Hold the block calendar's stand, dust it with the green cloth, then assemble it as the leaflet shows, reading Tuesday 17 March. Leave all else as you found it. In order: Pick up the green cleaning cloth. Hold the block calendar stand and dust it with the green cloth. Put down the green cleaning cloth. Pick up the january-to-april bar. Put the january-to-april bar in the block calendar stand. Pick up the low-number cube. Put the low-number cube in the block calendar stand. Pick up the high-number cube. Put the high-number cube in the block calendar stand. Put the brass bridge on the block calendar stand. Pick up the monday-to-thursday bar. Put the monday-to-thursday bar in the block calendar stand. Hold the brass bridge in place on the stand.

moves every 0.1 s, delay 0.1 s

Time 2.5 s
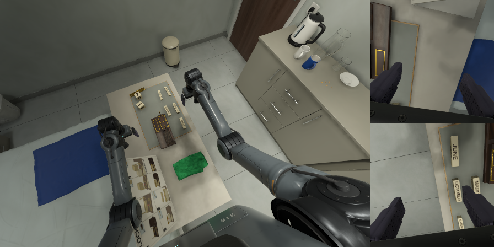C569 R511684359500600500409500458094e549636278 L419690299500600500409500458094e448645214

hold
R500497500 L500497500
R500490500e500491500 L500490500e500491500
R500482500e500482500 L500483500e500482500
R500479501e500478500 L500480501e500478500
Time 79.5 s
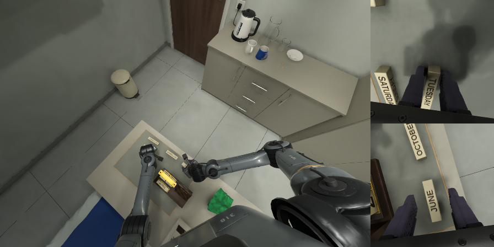C569 R506725265476594523569500572052e600637270 L442742288485598513434500425020e459648201

hold
hold
L500500500500500500493
L500500500500500500504
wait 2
R500496494497498502486 L500494498501501500500
R501491486492495503500 L499488495501503501500
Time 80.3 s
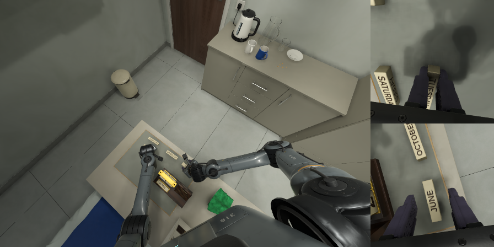C569 R506725264475594523569501572052e600637269 L441742288485598513434500425017e458648201

R503485475486492505500 L499485485502510504500
R503480468482489507500 L498484476503517506500
R504477462479486508500 L497486466504522508500
R505475460477485508500 L497487462505526509500
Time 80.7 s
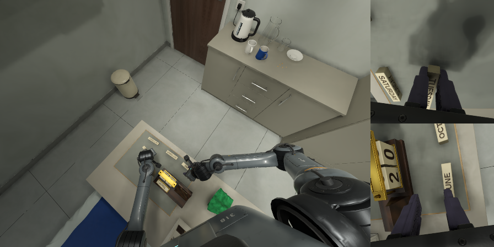C569 R507717253465594498557523579038e608635266 L441735281482596520421498438017e455650189

R507473460477485508500 L498487460505529510500
R507472460477486508500 L498488459505529510500
R506473462477486508500 L498488459506529510500
R506475466479487508500 L500487460506529510500
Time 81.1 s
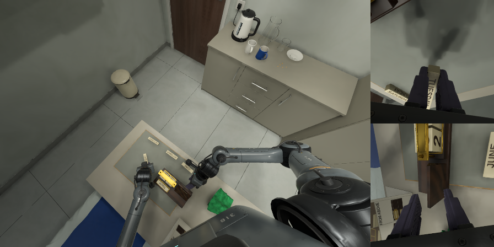C569 R510706236459582460536555576038e611632268 L440730263479591536404488476017e442646164

R504480473484490506500 L504486463505528510500
R503486482489493504500 L510485468505527509500
R501493491494496502500 L518482477506527509500
L527479483506527509500
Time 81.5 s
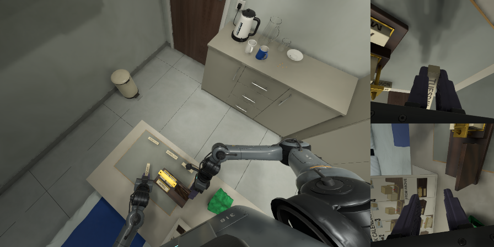C569 R511698225460567438521573566038e611631270 L444722247486584553406472520017e424632145

L533479486505527510500
L534482487505527510500
L534486486505527509500
L534490486506527509500
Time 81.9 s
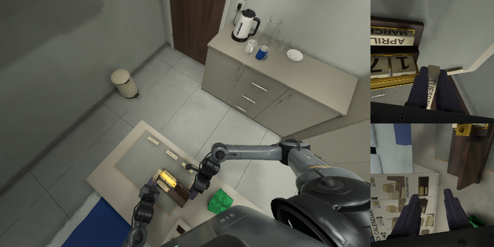C569 R511698225460567438520573565038e611631270 L457714242496579561424458549017e420628141

L535491486506527510500
L536492486505528510500
L536492485505528510500
L536492485506528509500
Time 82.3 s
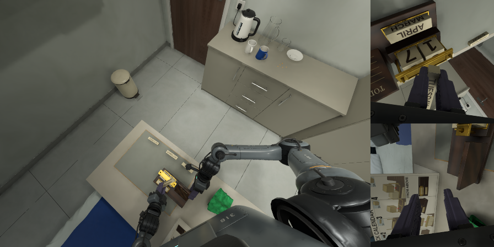C569 R511698225460567438520573565038e611631270 L474710234514574566462443573017e416624140

L536492484506528509500
L535492484505528510500
L534493484505527510500
L533493485505526509500
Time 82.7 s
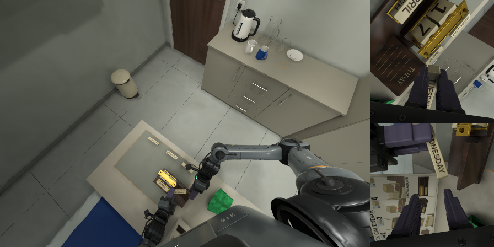C569 R511698225460567438520573565038e611631270 L488707228529572563498435576017e415624141

L526494488504520506500
L516497491502513504500
L508498495501507502500
hold
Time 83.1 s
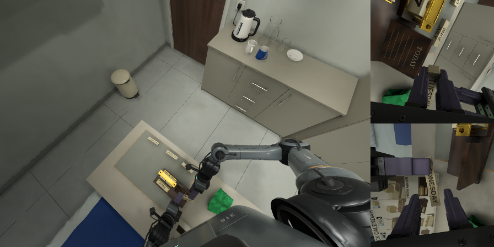C569 R511698225460567438520573565038e611631270 L498705223538572558524432569017e414624142

hold
hold
R498504497
R496508492
R493512487
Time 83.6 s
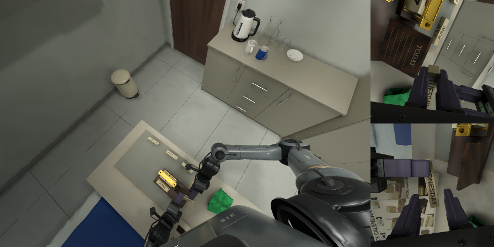C569 R511698225460567438520573565038e610632270 L498705223539572558524432569017e414624142

R491514486500501500474 L500500500
R493512489
R496507494
R498503498
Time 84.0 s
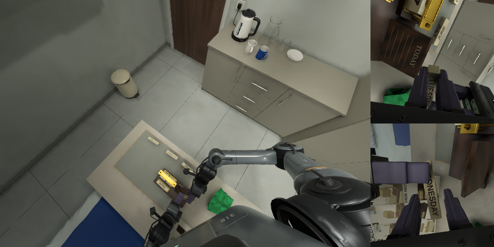C569 R508704219459567438521573565038e607636266 L498705223539572558524432569017e414624142

hold
hold
hold
hold
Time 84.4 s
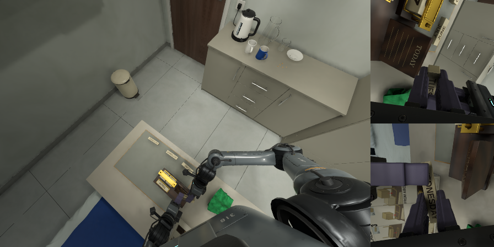C569 R507705219459567438521573565017e606636266 L498705223539572558524432569017e414624142

R500499500500500500493
R500499500500500500504
R500500500
hold
L500501500500500500517
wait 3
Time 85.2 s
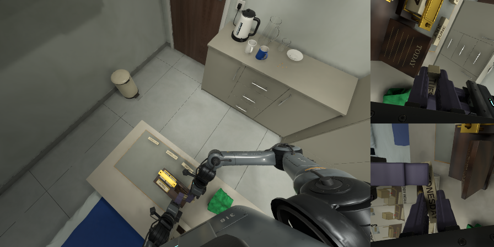C569 R507705219460567438521573565017e606636266 L498705223539572558524432569019e414624142

hold
hold
L500499499
L498495496
R499500501 L494489491
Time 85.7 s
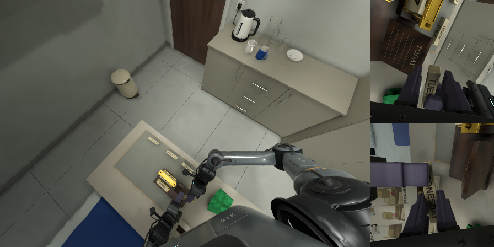C569 R508705219459567438521573565017e606636266 L498704223539572558524432569034e414624142

R492502506504502498500 L489483481
R483505513510504495500 L486479472
R472509520516507491500 L488483472
R464511527521510488500 L493490479
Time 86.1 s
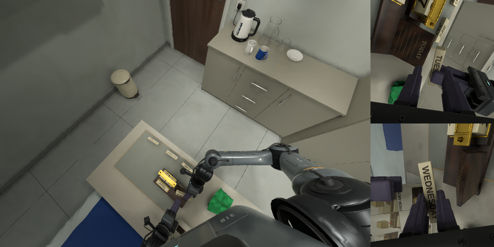C569 R502706223461575447528565571017e604637266 L493697213539572557524432569034e408616138

R460512532524511486500 L497496489
R459512533525512485500
R458511534526512485500e435512492
R461509531525511486500
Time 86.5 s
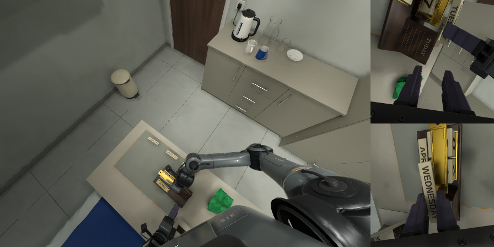C569 R485712237473595483551529581017e583643267 L492695210539572558524432569034e406611136

R471505523519509489500
R482502516513506493500
R492502509
R498501502502500499500
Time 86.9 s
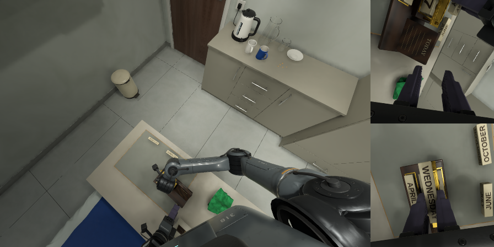C569 R474714246486599510562501578017e561644262 L492695209539572558524432569034e406611136

hold
hold
hold
hold
R501502499501500501500
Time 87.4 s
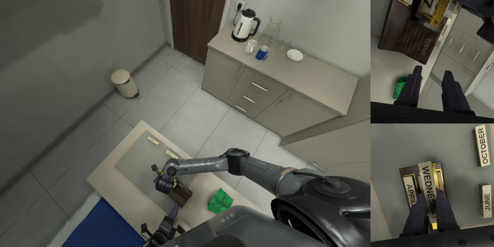C569 R473714246486598511562500578017e560644262 L492695210539572558524432569034e406611136

R503504497502500503500
R506505495504500505500
R509507494504500506500
R508506495503500505500
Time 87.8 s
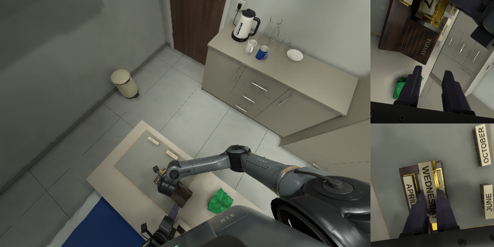C569 R475715245483597514562500578017e562642267 L492695210539572558524432569034e406611136

R505505497502500503500
R502506498
R501507498
R502504498
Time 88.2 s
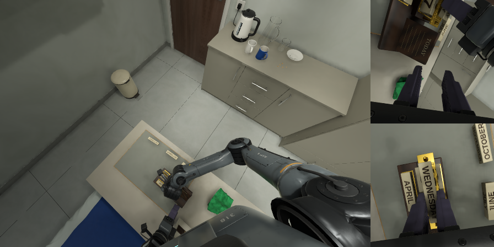C569 R477718243478596518562500578017e563640273 L492695209539572558524432569034e406611136

R503501497
R503502498498500497500
R501504499495500494500
R500503499496500495500
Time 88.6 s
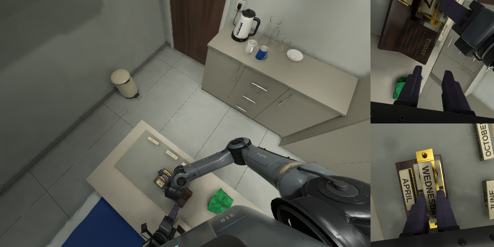C569 R478719242479596516562500578017e563640272 L492695210539572558524432569034e406611136

hold
hold
R500501500500500500513
hold
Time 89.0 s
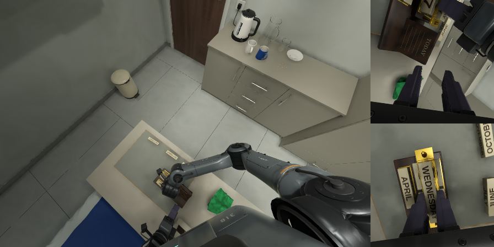C569 R478720242484598513562500578017e563642268 L492695210539572558524432569034e406611136

hold
hold
R501501500
hold
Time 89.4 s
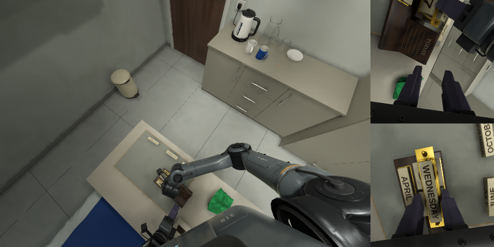C569 R478720242484598513562500578030e563642268 L492695210539572558524432569034e406611136

R500499500 L500500500500500500540
R499494500 L500500500500500500540
R498487499500500500540 L500500500500500500540
R491477493500500500540 L500500500500500500540
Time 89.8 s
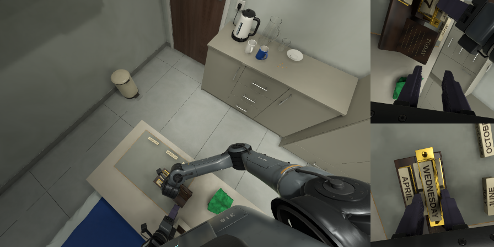C569 R478717242484598513562500578030e563643267 L492695210539572558524432569039e406611136

R483468487500500500540 L500500500500500500540
R474465481500500500540 L499500499500500500540
R470467479500500500540
R474474482500500500540
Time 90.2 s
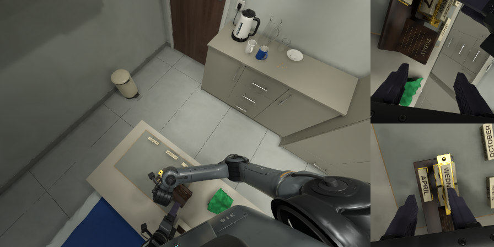C569 R470705236483598513562501578057e559646256 L492695210539572558524432569078e406611136

R483483488501500500530
R493492495
hold
hold
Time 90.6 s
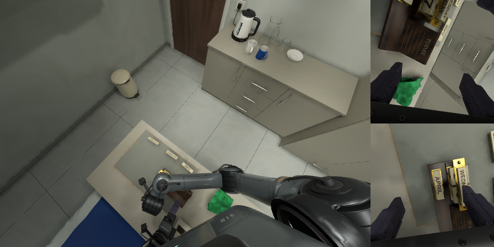C569 R463698232483598513562500578094e551647245 L492695209539572558524432569094e406611136

hold
hold
hold
hold
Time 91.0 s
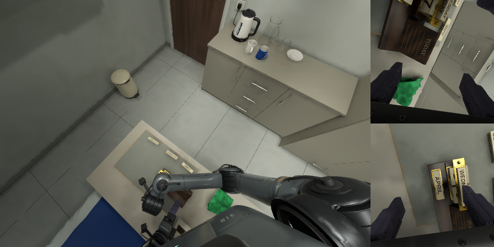C569 R463699232483598513562500578094e551647245 L492695209539572558524432569094e406611136

hold
hold
hold
hold
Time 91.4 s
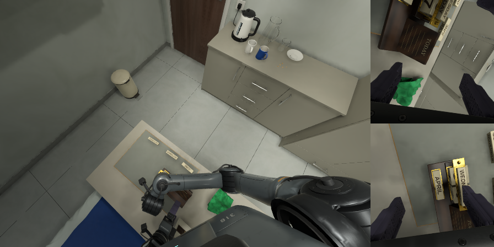C569 R463699232483598513562500578094e551647245 L492695209539572558524432569094e406611136

done
